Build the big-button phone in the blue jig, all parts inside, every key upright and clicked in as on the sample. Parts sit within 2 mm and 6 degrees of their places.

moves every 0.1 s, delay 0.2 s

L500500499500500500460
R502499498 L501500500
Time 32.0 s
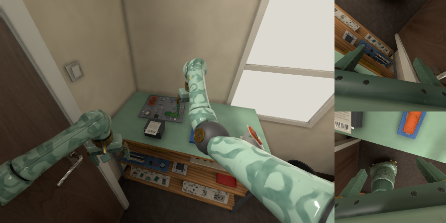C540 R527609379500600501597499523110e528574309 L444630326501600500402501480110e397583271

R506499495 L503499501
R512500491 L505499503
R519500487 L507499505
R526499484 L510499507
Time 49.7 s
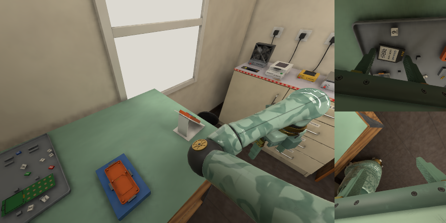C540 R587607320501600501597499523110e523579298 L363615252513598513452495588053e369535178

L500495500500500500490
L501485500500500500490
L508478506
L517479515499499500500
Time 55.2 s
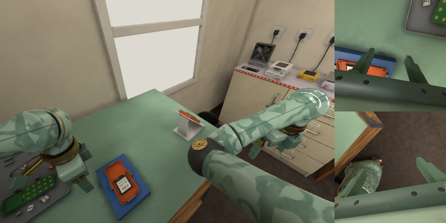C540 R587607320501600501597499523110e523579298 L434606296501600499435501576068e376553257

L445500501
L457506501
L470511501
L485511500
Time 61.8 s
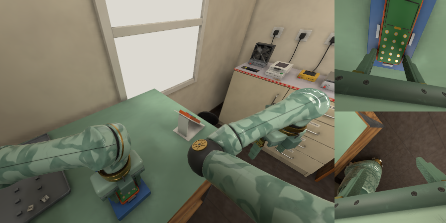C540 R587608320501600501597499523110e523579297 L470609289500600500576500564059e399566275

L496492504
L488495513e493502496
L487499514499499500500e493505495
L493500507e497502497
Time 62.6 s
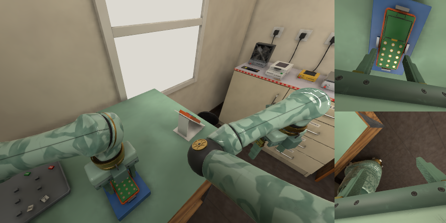C540 R587607320501600501597499523110e523579298 L466606294501600499576500565059e397565274

L500499499501500500460
hold
L500500500500500500500
hold
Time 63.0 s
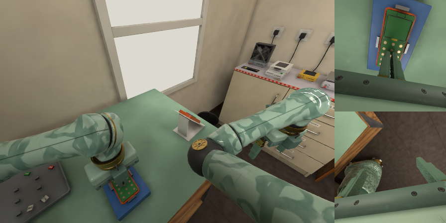C540 R587607320501600501597499523110e523578298 L466606293501600500576500565000e397564274

L500501500
L500503499
L500504499
L500504499
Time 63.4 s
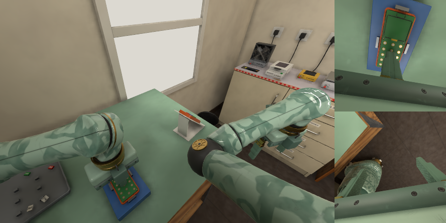C540 R587607320501600501597499523110e523578298 L466607294501600500576500565000e397565274

L500503500
L500503500
L500504500
L500505500
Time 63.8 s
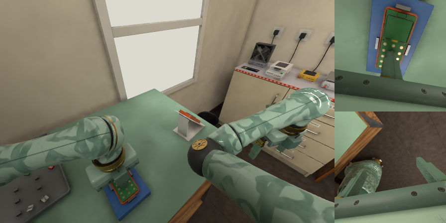C540 R587607320501600501597499523110e523578298 L466608293501600500576500565000e397566274

L500506499
L500507499
L500508499
L501509500
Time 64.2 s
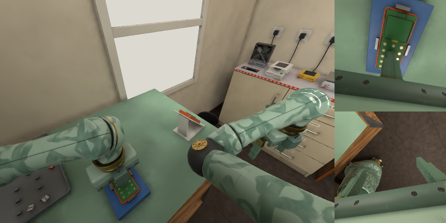C540 R587607320501600501597499523110e523579298 L466609294501600500576499565000e397567274

hold
L500510500
hold
hold
L501508500
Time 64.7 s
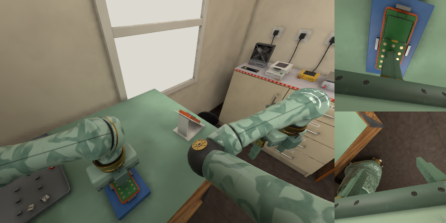C540 R587607320501600501597499523110e523579298 L466609294501600500576499565000e397567274

L501504500
L501502500
L501500500
hold
L501500500
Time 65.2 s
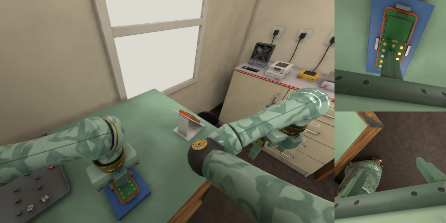C540 R587607320501600501597499523110e523579298 L466609294500600500576500565000e397566274

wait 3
L498495499
L494492500
L482494501500501500500
L468498501500502500500
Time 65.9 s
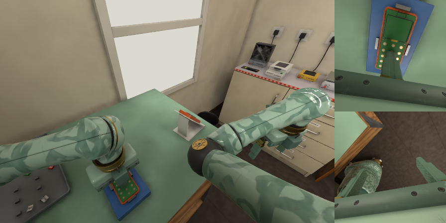C540 R587607320501600501597499523110e523578298 L466608293501600500576500565000e396565274

L452499501500503500500e468505469
L441500502500505500531
L436500502500506500500
L435500502500506501500
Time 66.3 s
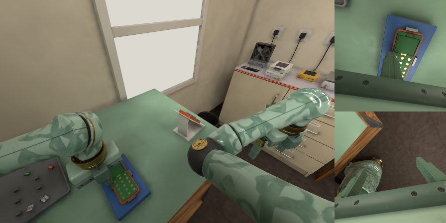C540 R587607320501600501597499523110e523578298 L452606294501600500578499563000e386565265

L436500503500507501500
L436500503500509501500
L435499503500509501500e485499464
L435499502500509501500
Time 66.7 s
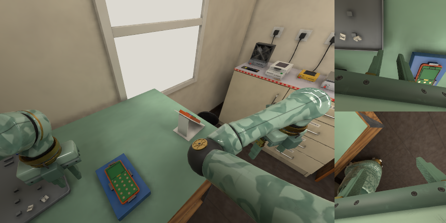C540 R587607320501600501597499523110e523578298 L424606296501600500584499555031e372565246

L435500502500508501500
L435500503500507500500
L436499503500507500500
L436499503501506501500
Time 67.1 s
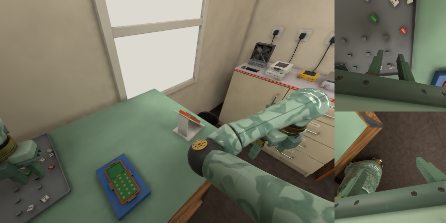C540 R587607320501600501597499523110e523579298 L395607298501600500590499543031e367564232

L439500503501504501500
L445501503500503501500
L456507502500503501500
L470513502
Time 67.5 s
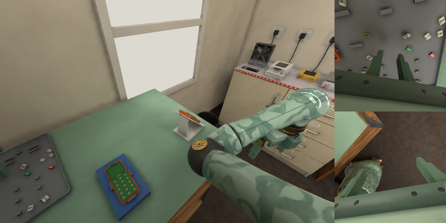C540 R587607320501600501597499523110e523579298 L367607299502600500594499534031e365562228

L485513501
L495510501
L499506501
hold
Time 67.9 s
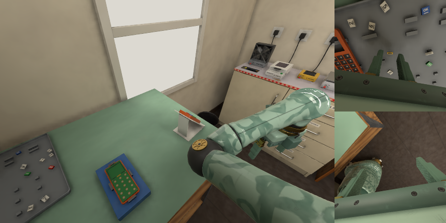C540 R587607320501600501597499523110e523579297 L353611300501600500595499532031e366564229

hold
hold
hold
hold
L502499500
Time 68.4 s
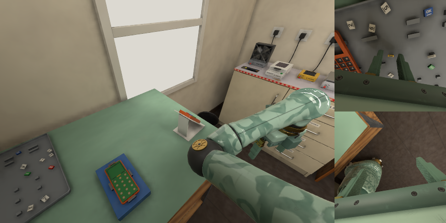C540 R587607320501600501597499523110e523579298 L352613300501600500595499532031e366565230

hold
hold
hold
L500502500500490500491
L501504500500482500500
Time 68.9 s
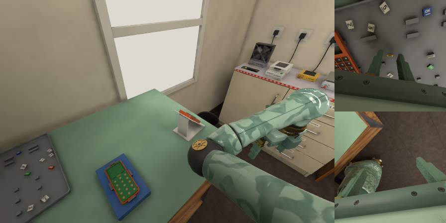C540 R587607320501600501597499523110e523579298 L353612300501600500595499532031e366565230

L501505499500487500500
L500506499
L500506500
L500505500
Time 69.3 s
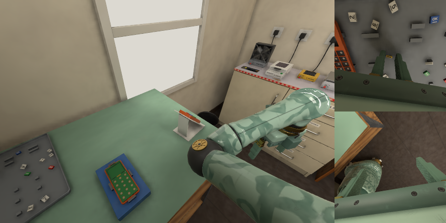C540 R587607320501600501597499523110e523579298 L353614300501600500588500548022e366565229

hold
L501500499500500500478
hold
hold
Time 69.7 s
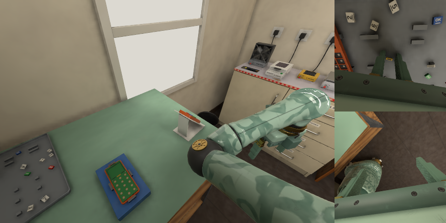C540 R587607320501600501597499523110e523579298 L353616301501600500588500548019e367566230

hold
hold
L500500500
L500501500
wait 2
L501490499
L504479500
L515474501
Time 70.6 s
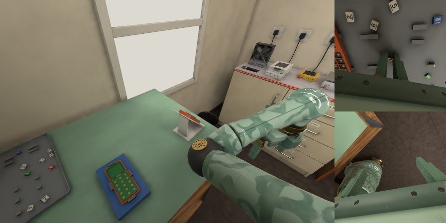C540 R587607320501600501597499523110e523579298 L353616301501600500588500548013e367566230

L530475503500499500500
L546484505500498500500
L558495506500497499500
L564500507500496499500
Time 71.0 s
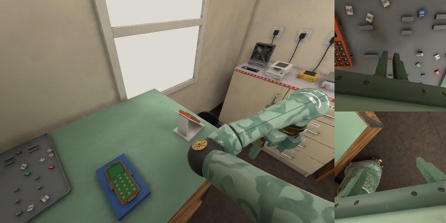C540 R587607320501600501597499523110e523579298 L360607301500600500587500549013e366562229

L566500507499496499500
L567500507499495499500
L567500507500495499500
L567500507500495500500
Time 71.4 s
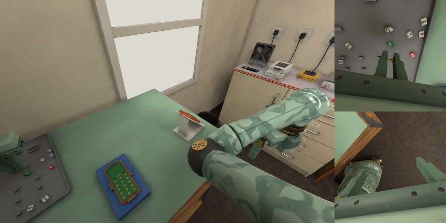C540 R587607320501600501597499523110e523579298 L386605304500600500585500553013e367563235

L566499507500495500500
L566499507500496499500e523505538
L566500507500496499500
L562500507500497499500
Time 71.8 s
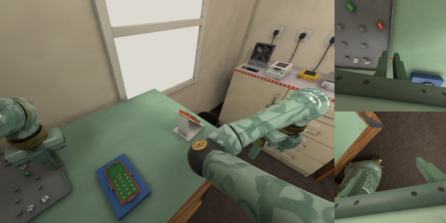C540 R587607320501600501597499523110e523579297 L415605307500600500580500560013e374564249

L559499506500498499500
L547499504501498499500
L533500503
L518503502500499500500
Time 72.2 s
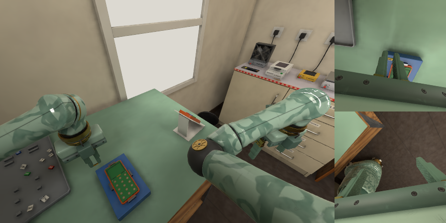C540 R587607320501600501597499523110e523579297 L443605309500600499577500564013e387564266

L507504501
L502503500
hold
hold
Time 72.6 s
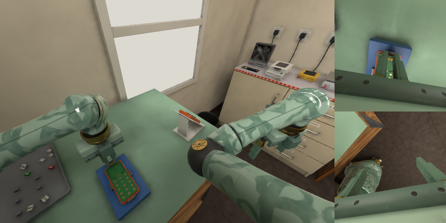C540 R587607320501600501597499523110e523579297 L452606310500600500576500565013e393565271

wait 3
L499499499
hold
hold
L500500499
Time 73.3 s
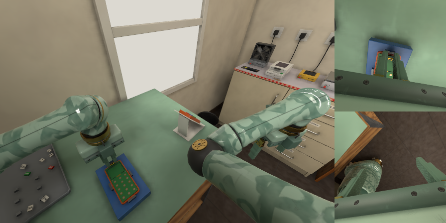C540 R587607320501600501597499523110e523579298 L452607310500600500576500565013e393565271

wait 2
L500500500499500499500
L500501500498500498500
L500502499e501507498
L500503499
L500503500
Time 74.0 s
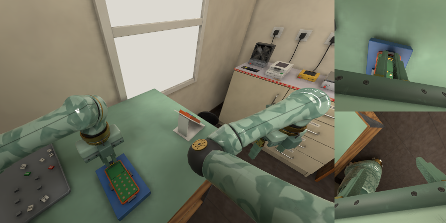C540 R587607320501600501597499523110e523579297 L452607310502600498576500565013e393567270

hold
L500500499
L501500498
hold
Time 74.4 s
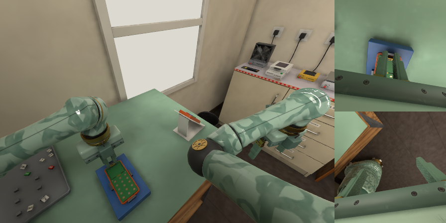C540 R587607320501600501597499523110e523579298 L452608310502600498576500565013e393568270

L501500499
hold
L500500499500500500510
L500499500500500500507
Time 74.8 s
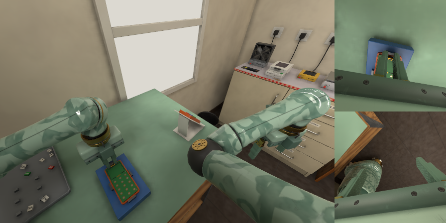C540 R587607320501600501597499523110e523579298 L452608310502600498576500565013e393568270

hold
hold
L500499499
hold
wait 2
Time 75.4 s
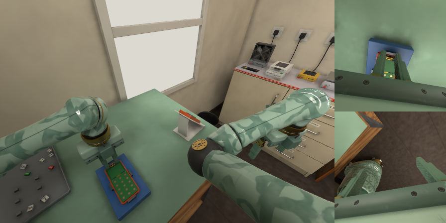C540 R587607320501600501597499523110e523579298 L452608310502600498576500565020e393567270

hold
L493496495501495500500
L483492489502489501500
L469494479503480503500
L457498471503471504536
L448499465503463505500
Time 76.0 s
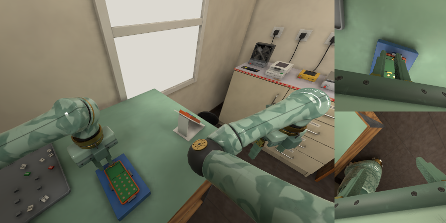C540 R587607320501600501597499523110e523579297 L447606307501600500568499574020e389565268

L445499462502459506500
L444499461501459507500
L443500460500458508500
L443499460498458508500
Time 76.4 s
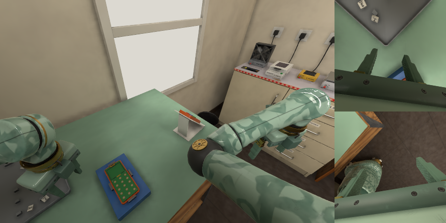C540 R587607320501600501597499523110e523579298 L424606292491600503518499598056e372558250

L444499459497458507500
L447499460497461507500
L451500463496466506500
L462505471496474504500
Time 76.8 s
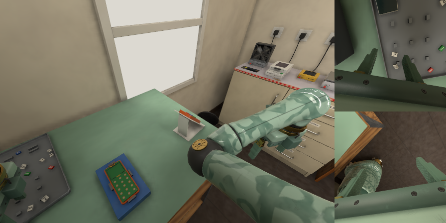C540 R587607320501600501597499523110e523579298 L399606275482598492456499590056e363550226

L473509479497481503500
L485510489499490502500
L494509496
L499506499
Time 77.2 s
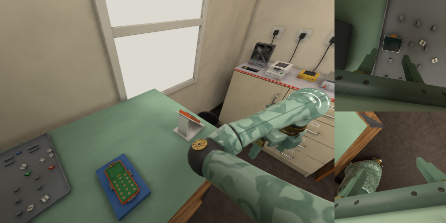C540 R587607320501600501597499523110e523579298 L384609264481596482428499569056e361546210

hold
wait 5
L501499500
L501499500499499500500
hold
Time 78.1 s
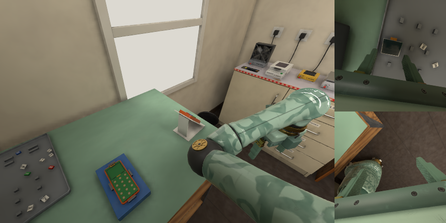C540 R587607320501600501597499523110e523579298 L384611263481596482427499568056e361547209

L500500500500500500500
L499500499501500500460
L497500497500500500460
L495501495500500501460
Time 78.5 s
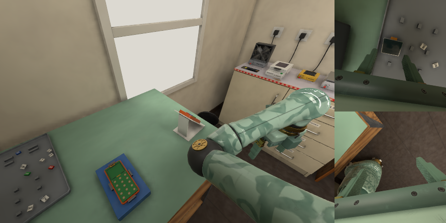C540 R587607320501600501597499523110e523579298 L384611263481596481427499568056e361547210

L496504495500500501477
L498506498
L500505500
L500503500
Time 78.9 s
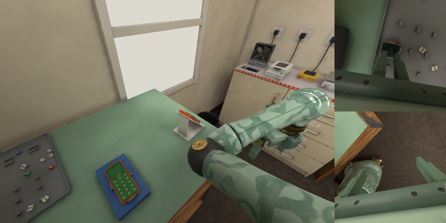C540 R587607320501600501597499523110e523579298 L382612262480596481427498568016e361546208

L500502499
hold
L500500501
L500500503
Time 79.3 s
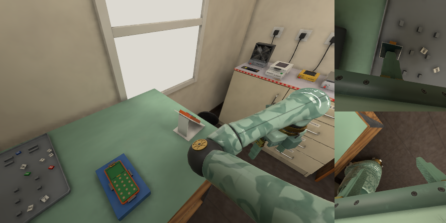C540 R587607320501600501597499523110e523579298 L382614262480596481427498568000e361547208

L501500504
L501499504
L500499504
L499499504
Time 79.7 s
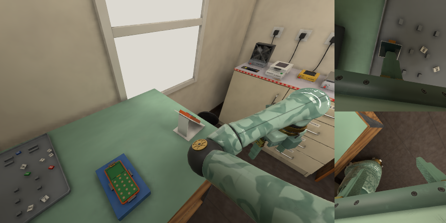C540 R587607320501600501597499523110e523579298 L382614263480596481427499568000e361547210

L499500504
L500499503
L501498501
L500497500
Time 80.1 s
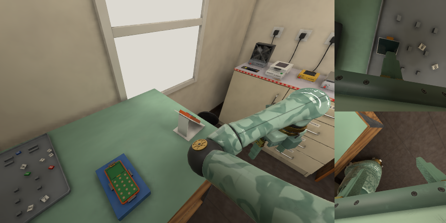C540 R587607320501600501597499523110e523579298 L382614265480596481427499568000e361548211

L500495500
L500493500
hold
L500498499
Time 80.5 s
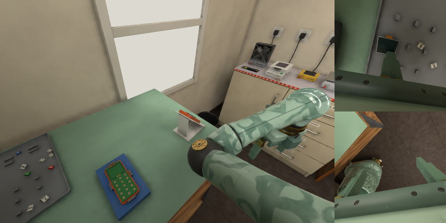C540 R587607320501600501597499523110e523579298 L382613266480596481427498568000e361548211

hold
hold
L500495498500500500540
L499492497500500500540
L499497498500500500540
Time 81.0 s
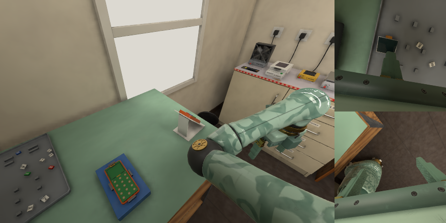C540 R587607320501600501597499523110e523579298 L382612265480596481427498568000e361547211

L499503499500500500521
hold
L500501499
hold
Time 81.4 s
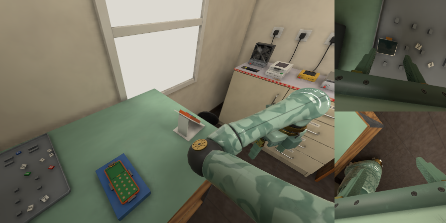C540 R587607320501600501597499523110e523579298 L381611265480596481427498568061e361547210

hold
L498501498500500500460
L497502496500500500460
L498503497500500500460
L499505499500500500472
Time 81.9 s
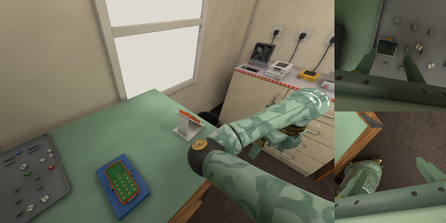C540 R587607320501600501597499523110e523579297 L381611264480596481427499568059e361547210

L500505500
L500504499
L500502499
L500501500
